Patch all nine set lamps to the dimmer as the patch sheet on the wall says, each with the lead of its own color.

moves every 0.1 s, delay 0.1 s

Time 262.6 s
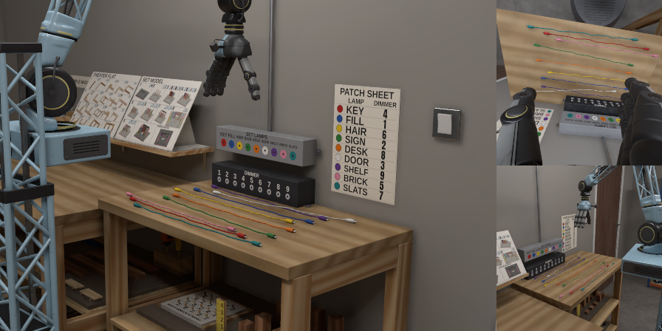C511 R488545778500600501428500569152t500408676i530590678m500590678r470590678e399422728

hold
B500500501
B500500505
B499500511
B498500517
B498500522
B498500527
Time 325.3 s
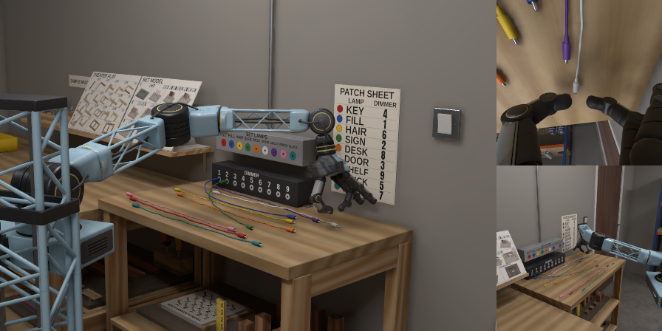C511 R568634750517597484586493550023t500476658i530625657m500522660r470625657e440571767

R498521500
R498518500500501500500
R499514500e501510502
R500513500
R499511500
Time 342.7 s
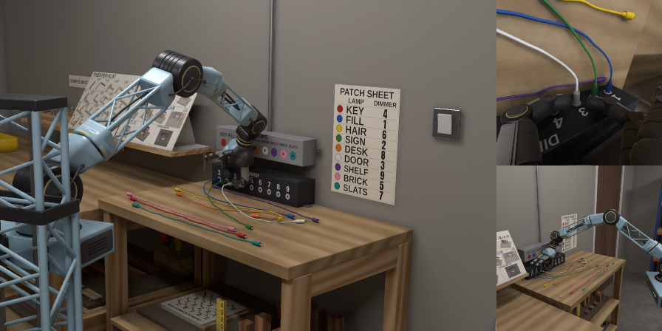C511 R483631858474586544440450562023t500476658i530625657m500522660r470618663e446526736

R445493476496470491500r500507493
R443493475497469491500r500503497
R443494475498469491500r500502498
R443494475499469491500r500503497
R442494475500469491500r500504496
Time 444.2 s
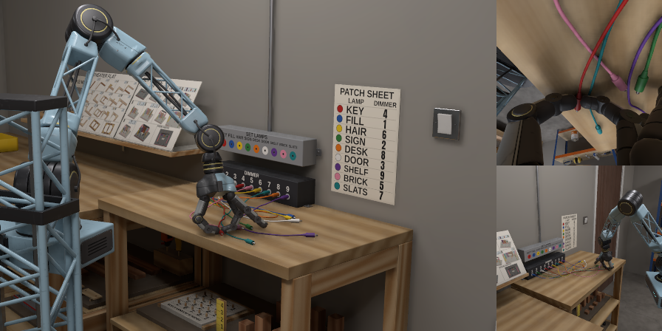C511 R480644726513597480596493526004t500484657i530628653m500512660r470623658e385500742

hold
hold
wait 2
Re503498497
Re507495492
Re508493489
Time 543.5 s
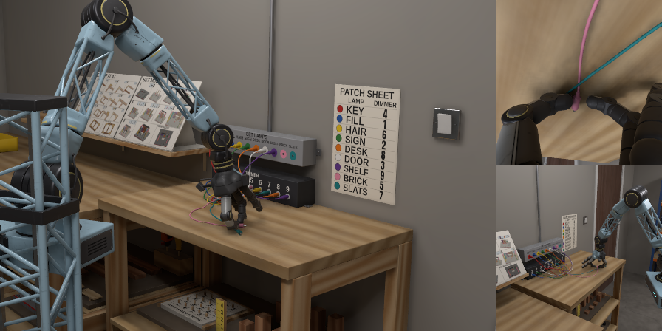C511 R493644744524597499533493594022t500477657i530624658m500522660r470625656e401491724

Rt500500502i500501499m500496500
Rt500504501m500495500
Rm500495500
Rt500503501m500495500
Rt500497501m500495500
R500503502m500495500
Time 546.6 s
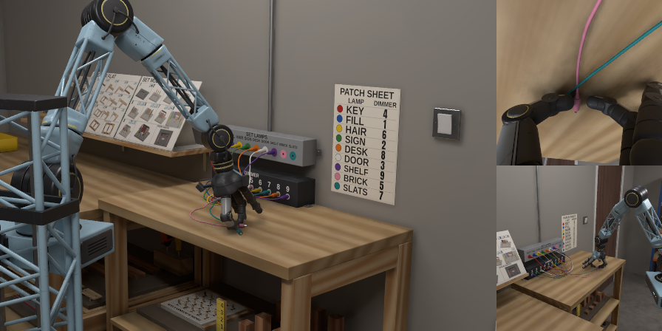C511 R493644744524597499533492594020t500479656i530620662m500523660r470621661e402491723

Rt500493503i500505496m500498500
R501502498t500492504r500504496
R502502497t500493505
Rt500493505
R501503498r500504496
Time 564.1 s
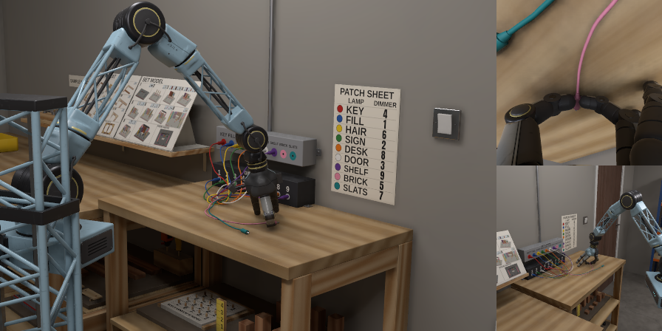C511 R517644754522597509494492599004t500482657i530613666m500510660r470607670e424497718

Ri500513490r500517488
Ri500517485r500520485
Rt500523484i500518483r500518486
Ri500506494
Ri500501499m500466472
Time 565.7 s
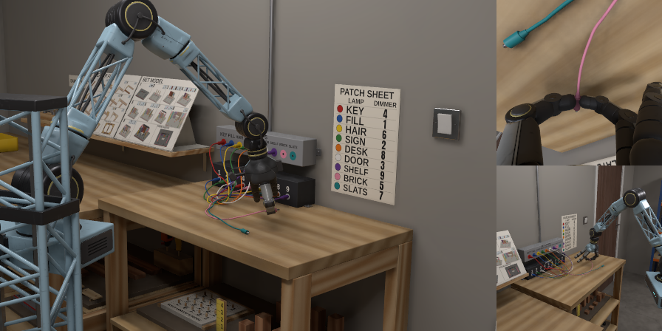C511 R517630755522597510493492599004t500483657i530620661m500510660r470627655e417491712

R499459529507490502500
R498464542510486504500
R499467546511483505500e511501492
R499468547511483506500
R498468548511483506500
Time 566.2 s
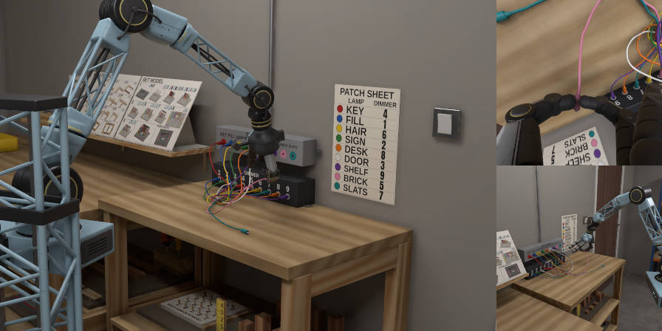C511 R517609774513595529471476593004t500483657i530620661m500510660r470627655e419489706

R499469547511483507500e518511506
R499470547510483507500e520515514
R498475548509483508500e523519518
R500487545509486507500e527523520
R503502541508488506500e526527523
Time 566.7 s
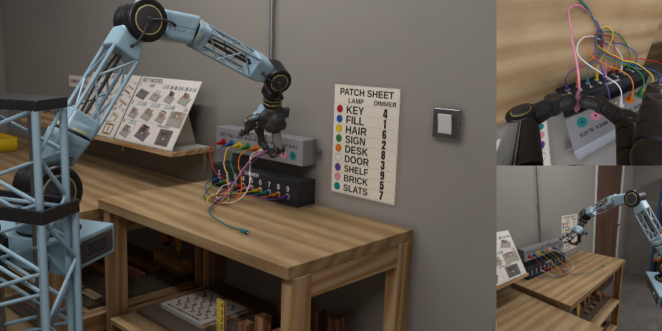C511 R516594798492590544450459576004t500483657i530620661m500510660r470627655e428495711

R504514535506492505500e525527523
R505519528504495503500
R508514519502498502500
R508507512501499501500
R506502507
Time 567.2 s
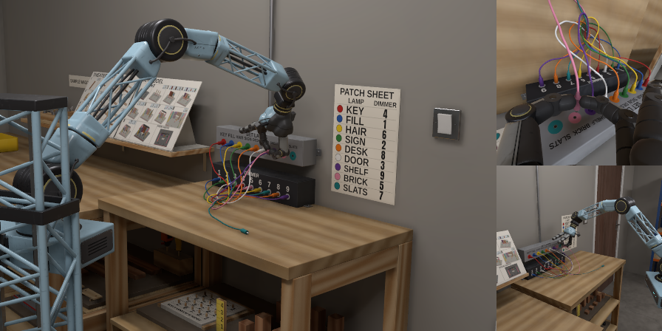C511 R519598816479585549444449565004t500483657i530620661m500510660r470627655e441509722

hold
R501500500
R500501500
hold
hold
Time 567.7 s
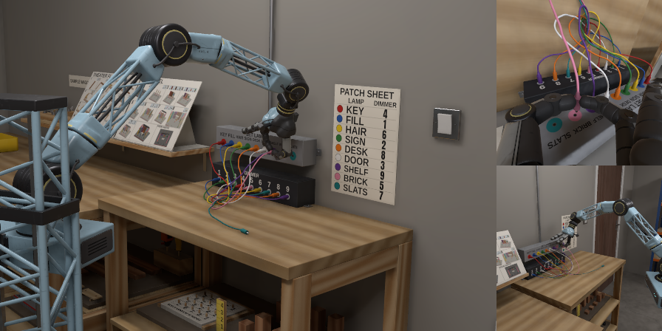C511 R520599817479584549444448564004t500483657i530620661m500510660r470627655e441510722

R503504504499499501500
R507509509498497502500
R508510511498497502500
R507506509499498501500
R506501506
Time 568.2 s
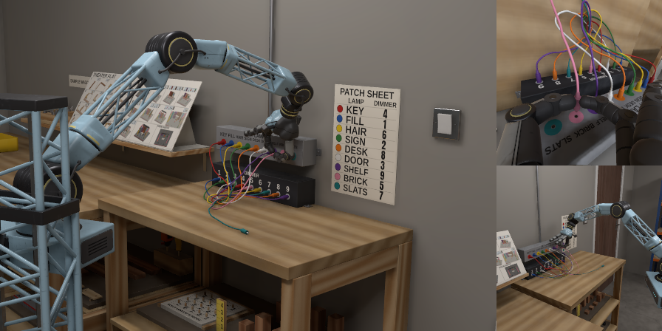C511 R523602820475585547443448564004t500483657i530620661m500510660r470627655e447517726

R507501506
R506500506
R505500505
R505500505
R507499506
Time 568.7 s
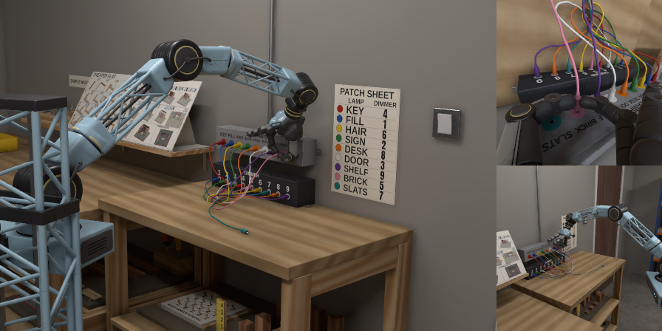C511 R525602823475585546442448563004t500483657i530620661m500510660r470627655e449521728

R508500507
R509500507
hold
hold
R505500504
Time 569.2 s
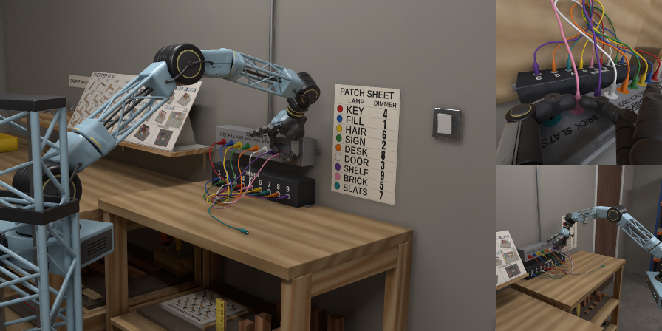C511 R527602824475585546442448563004t500483657i530620661m500510660r470627655e450523729

R504500503
R503500502
R503500502500500500500
hold
R503500502
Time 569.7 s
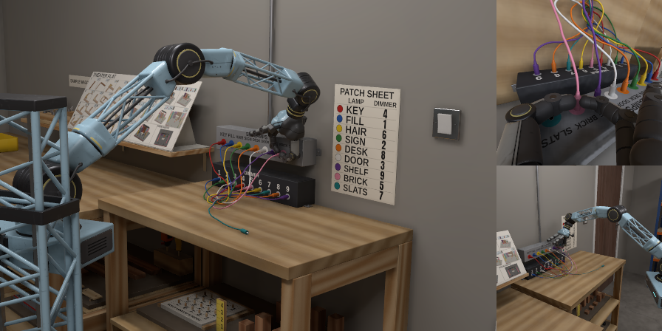C511 R527602824475585546442448563004t500483657i530620661m500510660r470627655e450523729

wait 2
Rt500512493i500503497m500480488
R502500502t500501500i500501500m500499500
Rt500499500m500500501
R502501502i500501499m500501500
Rt500499499i500499501
R499502501t500498500i500497502m500501500
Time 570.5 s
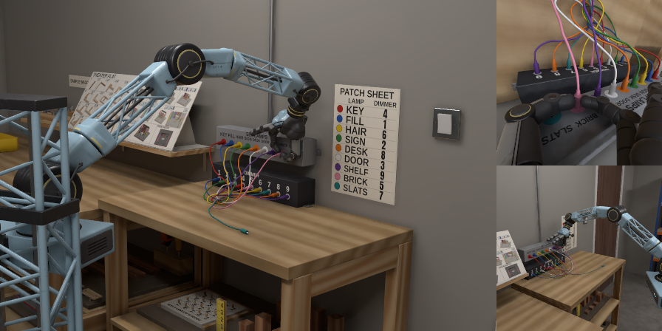C511 R527602824475585546442448563007t500482657i530620661m500512660r470627655e451523729

R499501501t500495500i500500501m500505500
Rt500491501i500504497m500511500r500499501
Rt500491500i500506495m500511499
R500499499t500496501m500506500
Rt500501500i500502498r500499501
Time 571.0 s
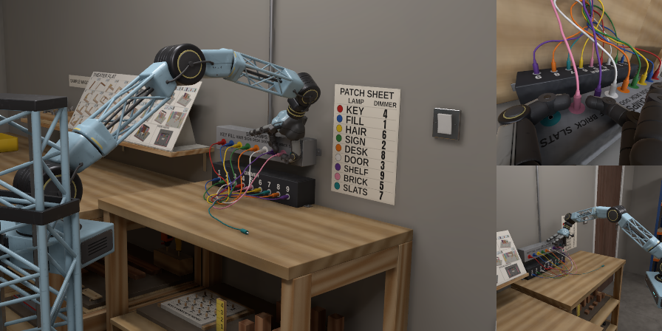C511 R527602824475585546442448563026t500473657i530622660m500522660r470626656e451523729

Rt500503500i500503497
R501495495t500503500i500504496m500499500e496497501
R501485487500501500500e491490497
R498484478499506499500i500505496
R493494470497513498500
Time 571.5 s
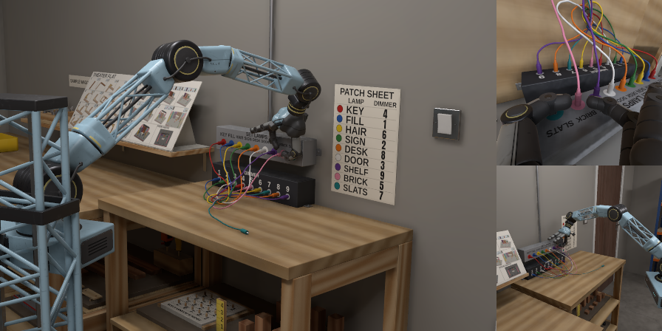C511 R527598819477585547445449566023t500476658i530622659m500522660r470625657e447518727

R490503468497517497500i500503497
R488506465496519496500
R487509461495522496500
R485511457494525495500
R484512453492528496500
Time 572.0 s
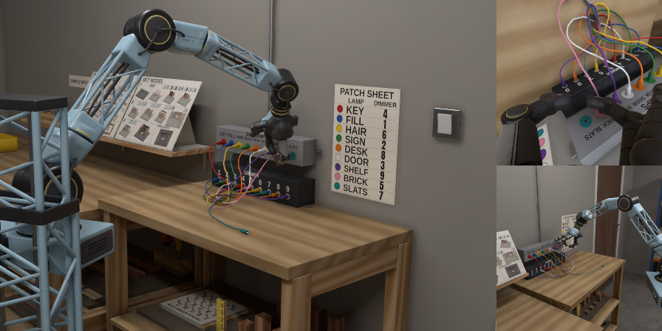C511 R521602799501589545472457586022t500476658i530625656m500522660r470625657e426498717

R482513450491530496500e452474491
R483514450491529497500e456480495
R484513454492528498500e462486499
R486513456492527499500
R485512456491527500500
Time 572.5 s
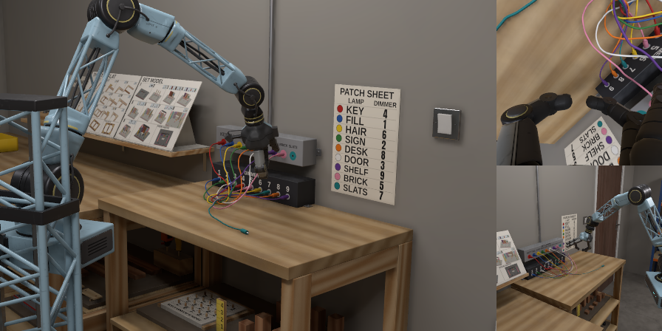C511 R512610772523594526520469593022t500476658i530625656m500522660r470625657e405487714

R485512454491527500500
R485513452491528501500
R485514451490530502500e475506522
R484515450490531503500e479510527
R484516451491530504500e485512528
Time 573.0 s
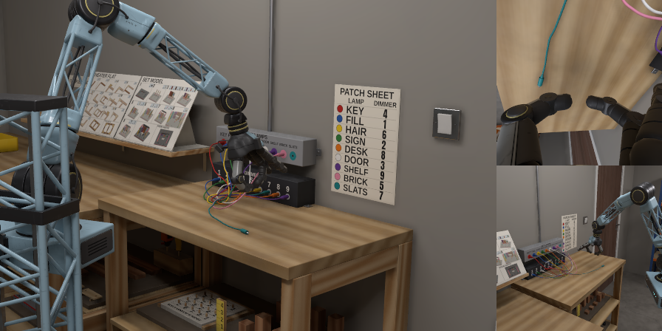C511 R504617748527596501563482576022t500476658i530625656m500522660r470625657e394487718

R487521456493525504500
R491527467494519504500
R495529482496512502500
R499526493498505501500
R499515498
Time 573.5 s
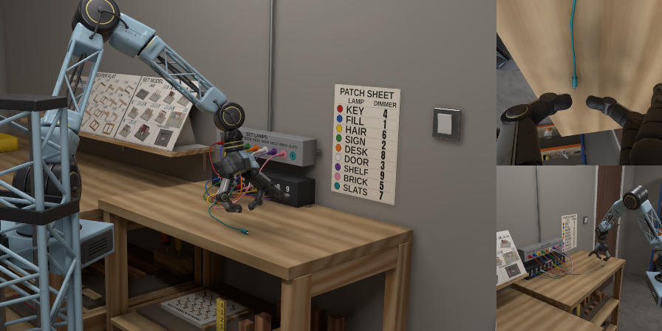C511 R498630731518597485587491549022t500476658i530625656m500522660r470625657e392493730

R500505499
hold
R500500500
hold
hold
R499508499499499500500
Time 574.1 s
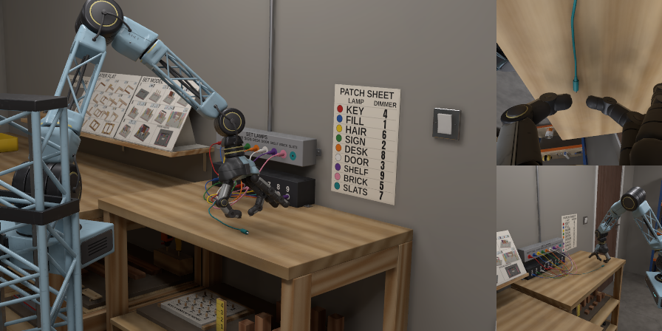C511 R498632730518597484587492549022t500476658i530625656m500522660r470625657e394495732

R498517499499497500500
R498520499499497500500
R499517499500498500500
R500514500
R500512500
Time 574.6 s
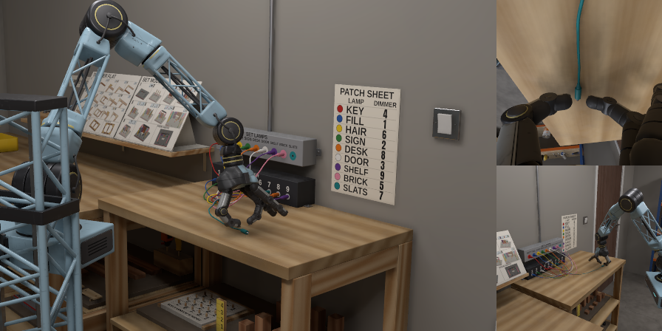C511 R497641730518597483585493553022t500476658i530625656m500522660r470625657e398498735

R500510499
R499508500
R499504500
hold
hold
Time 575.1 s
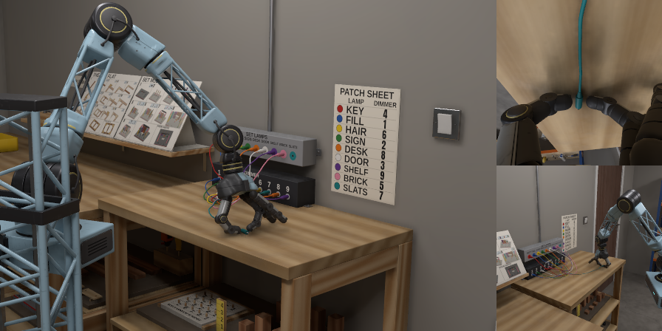C511 R497644729518597483585493553022t500477657i530625656m500522660r470625657e400499736

Rt500502501m500496500
Rt500504501m500495500
Rm500495500
Rt500503501m500495500
R501501500t500503501m500495500
Rt500503501m500495500
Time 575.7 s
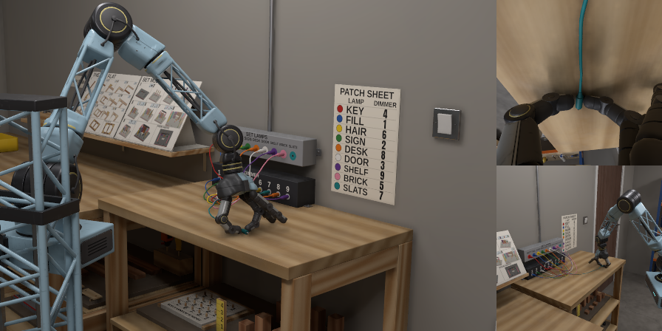C511 R497644729518597484585493553011t500481657i530625656m500515660r470625657e400499736

Rt500503501m500495500
Rt500499500i500499501m500499499
Rt500507495i500496504m500486491r500498502
Rt500516490i500493506m500473481r500494505
Rt500522485i500493506m500467473r500491508
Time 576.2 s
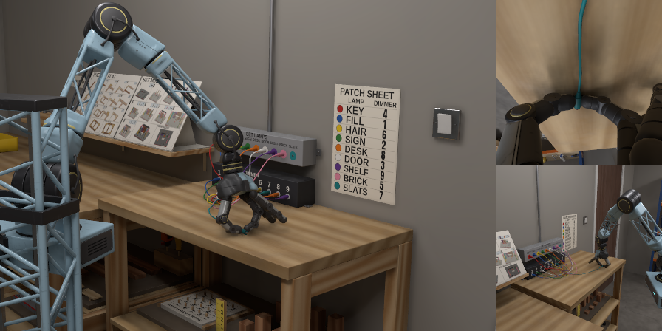C511 R497644729518597484585493553005t500482657i530623658m500511659r470624658e400499736

Rt500521486i500492506r500492507
Rt500523485i500492506m500466473r500492506
Ri500492506r500492506
Ri500492506
hold
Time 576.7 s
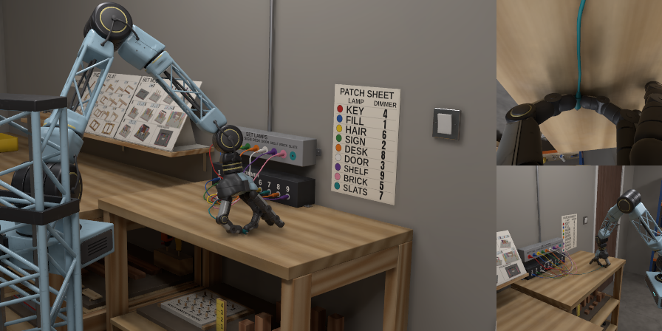C511 R497644730519597484585492553004t500483657i530616664m500511660r470609669e400499736

Ri500492505m500465472r500499500
Ri500513489r500509493
Ri500519482r500512491
Ri500518483r500516487
Ri500506494r500511491
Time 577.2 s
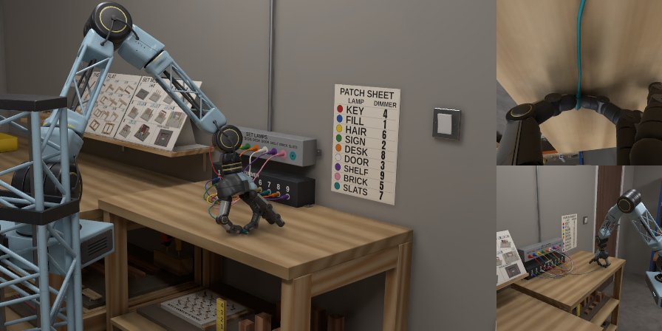C511 R497644730519597484585492553004t500483657i530628653m500511660r470618663e400499736

Ri500497504
Ri500494506
hold
hold
hold
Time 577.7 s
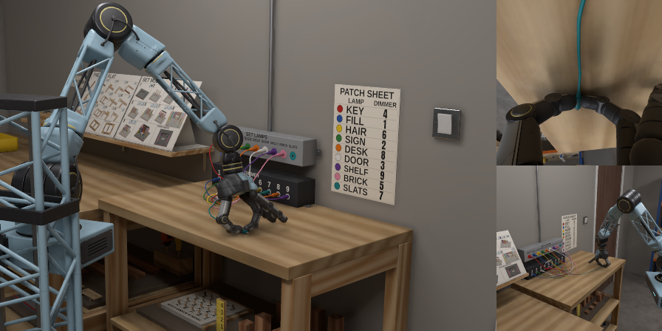C511 R497644730519597484585493553004t500483657i530625657m500511660r470626656e400499736

hold
R500491500
R500479500e488493494
R500466500
R501459503500498500500
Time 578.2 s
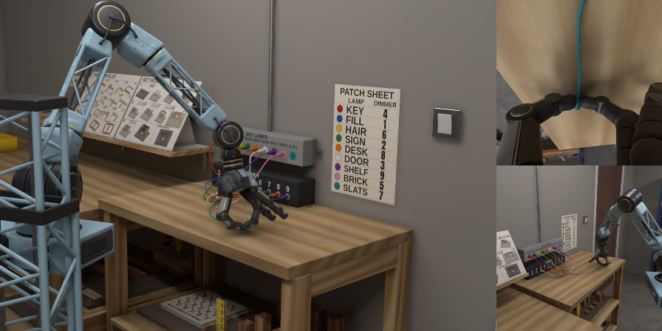C511 R497638730519597484585493553004t500483657i530622659m500511660r470626656e395496733

R505456512501492499500
R509458523502485497500
R513465535505476496500
R516472545507469496500
R517477545507469497500e513490474
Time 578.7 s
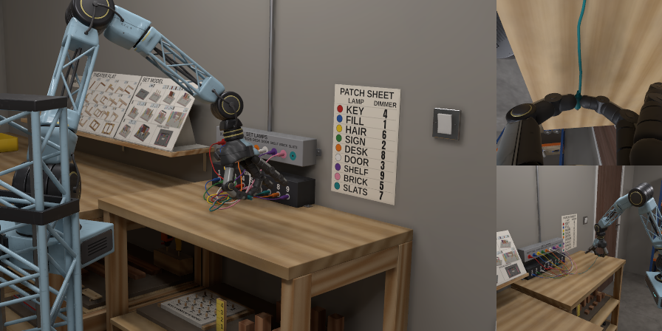C511 R502617742526596496566486574004t500483657i530622659m500511660r470626655e392486717

R516479544508470497500e516493479
R515480541509472498500
R515480538508473499500
R515482537508474500500
R514482538508474501500
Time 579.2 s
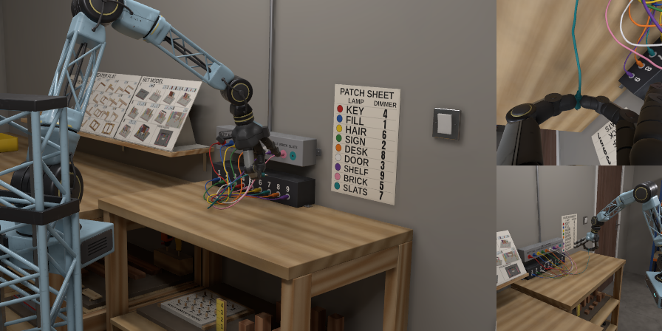C511 R510605765525594522518473595004t500483657i530622659m500511660r470626655e402485709

R515482538509473502500
R516481541509471503500
R518479545509469504500
R519483547509468505500e549528517
R518495545509470505500e551534521
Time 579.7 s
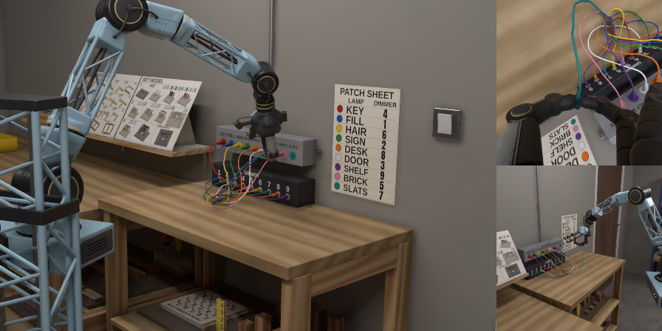C511 R519594787504590543470460586004t500483657i530622659m500511660r470626655e422493712

R515507541508474505500
R511516533506481505500
R509520526504488504500
R509515519503494502500
R509507511
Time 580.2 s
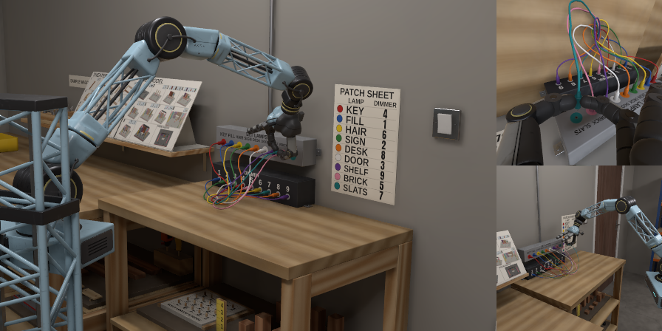C511 R525599806480585548444450566004t500483657i530622659m500511660r470626655e442510721

R506501505
hold
R500500501
hold
hold
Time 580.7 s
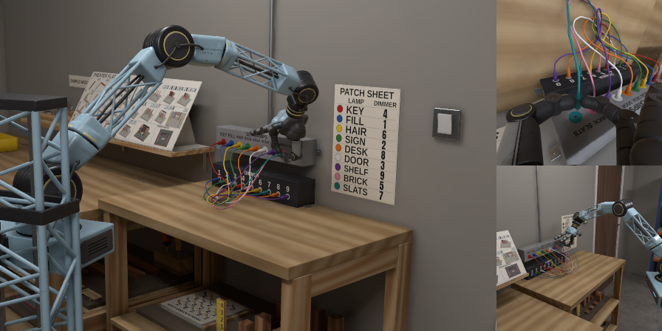C511 R528600808480585549444449565004t500483657i530622659m500511660r470626655e443512722

R504503505501499500500
R508505509501499499500e505512511
R510507510501499499500e505513512
R507504509
R507501506
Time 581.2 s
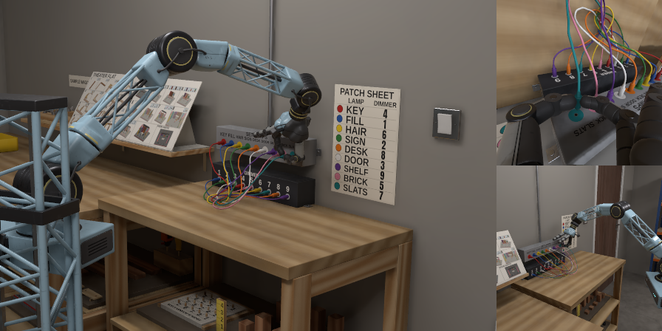C511 R531602812480584550442449563004t500483657i530622659m500511660r470626655e446517726

R507501505
R506500506
R505499505
R505500505
R506500506
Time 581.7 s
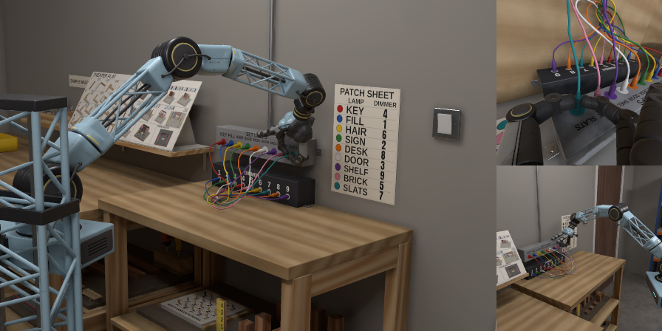C511 R534602815480584550442449563004t500483657i530622659m500511660r470626655e449520727

R506500507
R506499506
R505499505
hold
R504499504
R503499503
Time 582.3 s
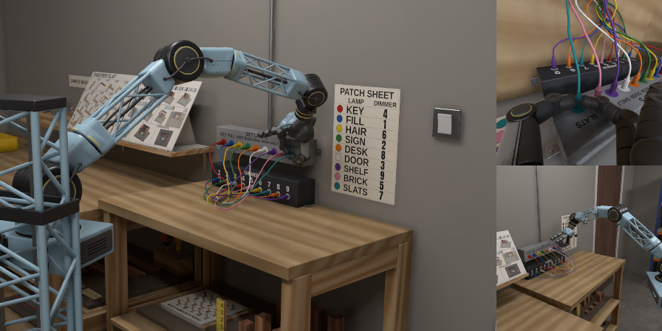C511 R535602815479584550442448563004t500484657i530622659m500511660r470626655e450522728

R502499502
hold
R502499502
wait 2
Rt500512493i500502498m500480488
R501499502t500501500i500501500m500499500
Rt500499500m500500501
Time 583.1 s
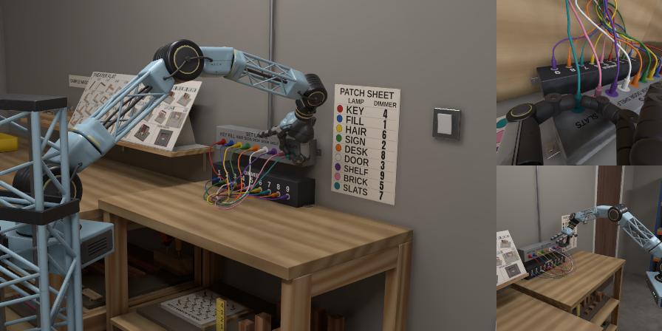C511 R535602815480584550442448563005t500483658i530622660m500511661r470626655e450521727

Rm500501500
Rt500499499i500499501
Rt500499499i500501500m500501499
Rt500495500m500505499
R499500501t500491500i500501499m500511499r500499501
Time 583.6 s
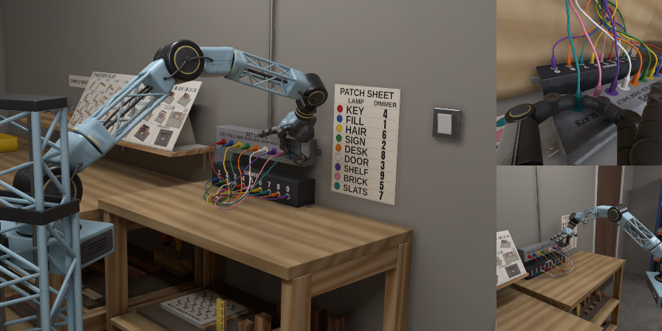C511 R536602816480584550442449563009t500481657i530622659m500514660r470626655e450522727

Rt500491501i500502498
R500500499t500496501m500505500
Rt500501500r500499501
Rt500502500i500504496
R500494496
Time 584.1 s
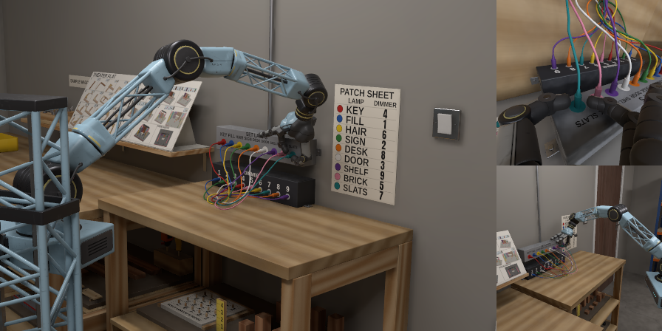C511 R535602816480584550442448563024t500475657i530622660m500522660r470625657e450522727

R499484489i500504496
R491474487499501497500
R477469491497502493500i500505496
R464467497496502490500
R459467500495503488500i500502498
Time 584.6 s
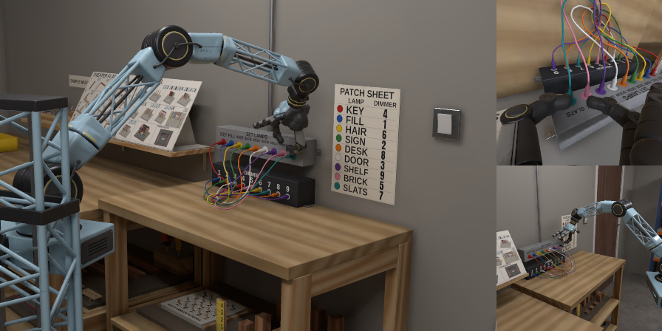C511 R527589812488587548440455566023t500475657i530625657m500522660r470625657e436507723

R457467501495503488500e440461492
R454466502494502487500
R454465503494502486500
R455465502495502487500e453472476
R456467502495502487500e463475470
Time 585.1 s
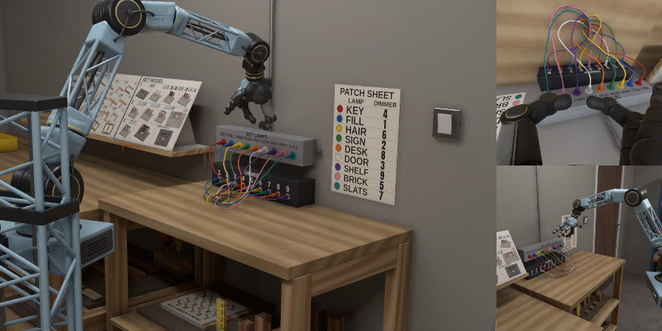C511 R503571813512591540435477572023t500475658i530625657m500522660r470625657e406488715

R464472502495502489500e471482475
R471478502496501492500
R483488503498500495500
R493496501
hold
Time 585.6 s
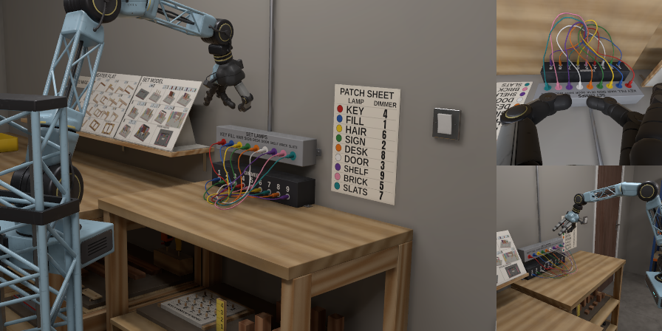C511 R490562814525590535434489574023t500476658i530625657m500522660r470625657e395482707

hold
hold
hold
R501500499
hold
hold
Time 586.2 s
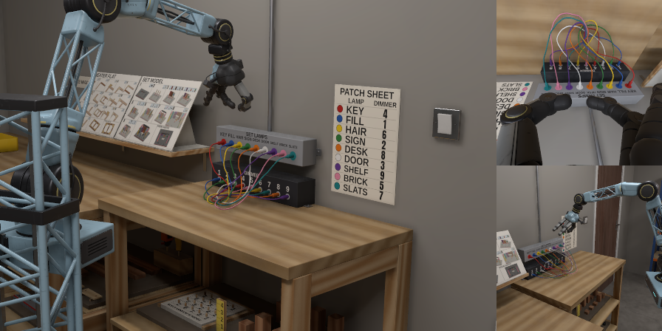C511 R491562813524591535434489574023t500476658i530625657m500522660r470625657e396482707

hold
hold
hold
hold
hold
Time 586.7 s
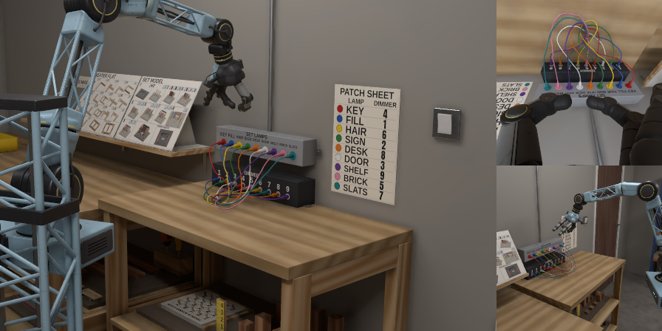C511 R491562813524591535434489574023t500476658i530625657m500522660r470625657e396482707

hold
hold
hold
hold
hold
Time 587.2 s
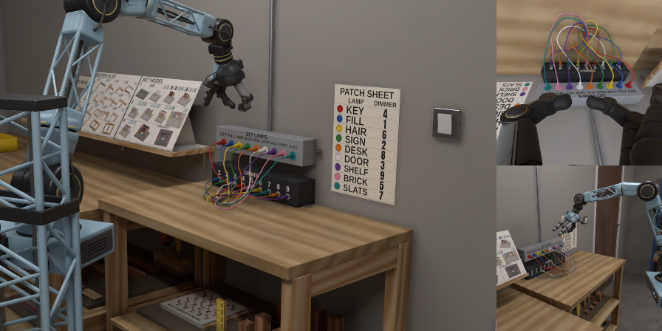C511 R491562813524591535434489574023t500476658i530625657m500522660r470625657e396482707

done
